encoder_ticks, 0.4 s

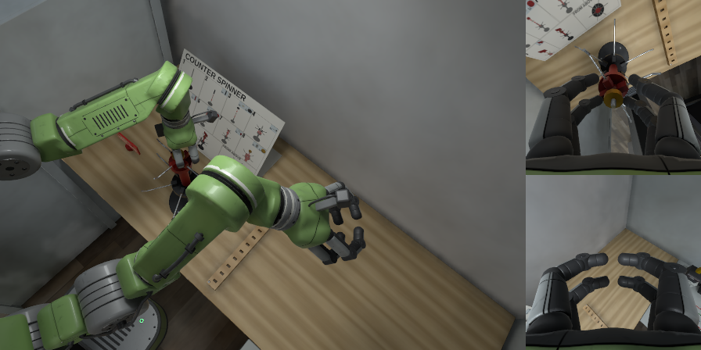R joints 30 11 89 43 123 112 -112, 548 -567 1400, 47 -67 -58, -82 -57 0, 11, tips 19 -14 130, 18 14 130, -18 14 131, -18 -14 131. L joints -34 57 32 16 131 133 -143, 590 -150 1156, 0 0 -100, -61 -79 0, 41, tips 18 29 147, 18 -28 146, -18 -24 145, -18 23 144. Torso joints 833. Base. Camera 306 -496 1938, 40 17 -90, 54 -84 8
2386,2179,3064,2542,3445,3323,773,11,19,-14,130,18,14,130,-18,14,131,-18,-14,131,1658,2701,2416,2226,3534,3566,425,41,18,29,147,18,-28,146,-18,-24,145,-18,23,144,833,0,0,2048

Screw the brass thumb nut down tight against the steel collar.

2386,2189,3047,2557,3439,3335,764,11,19,-13,130,18,13,130,-18,14,131,-18,-14,131,1666,2682,2420,2260,3515,3595,728,41,18,29,147,18,-29,146,-18,-28,147,-18,27,146,831,0,0,2048
